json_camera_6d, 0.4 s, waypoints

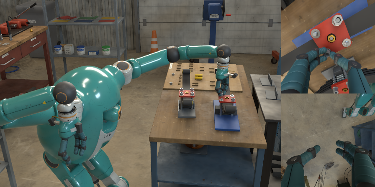R -227 211 1138, 3 91 41, 42 -39 82, 40, tips 0 -29 145, 12 28 146, -12 28 146. L 435 -3 1820, 4 91 42, -66 33 -67, 5, tips 0 12 144, 12 -11 146, -12 -10 146. Base. Camera 886, -4 -91 -41
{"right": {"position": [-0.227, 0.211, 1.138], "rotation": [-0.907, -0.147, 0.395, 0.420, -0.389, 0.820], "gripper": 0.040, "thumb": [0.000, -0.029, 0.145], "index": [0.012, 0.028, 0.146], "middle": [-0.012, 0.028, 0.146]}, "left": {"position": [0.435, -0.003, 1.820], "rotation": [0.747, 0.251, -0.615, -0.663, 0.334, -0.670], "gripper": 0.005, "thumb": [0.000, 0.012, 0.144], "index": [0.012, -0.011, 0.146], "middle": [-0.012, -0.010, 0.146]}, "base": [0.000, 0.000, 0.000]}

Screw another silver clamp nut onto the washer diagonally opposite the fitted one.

{"right": {"position": [-0.227, 0.211, 1.138], "rotation": [-0.907, -0.146, 0.395, 0.420, -0.389, 0.820], "gripper": 0.041, "thumb": [0.000, -0.029, 0.145], "index": [0.012, 0.028, 0.146], "middle": [-0.012, 0.027, 0.146]}, "left": {"position": [0.435, -0.004, 1.820], "rotation": [0.746, 0.253, -0.616, -0.664, 0.334, -0.669], "gripper": 0.014, "thumb": [0.000, 0.017, 0.145], "index": [0.012, -0.016, 0.146], "middle": [-0.012, -0.015, 0.146]}, "base": [0.000, 0.000, 0.000]}
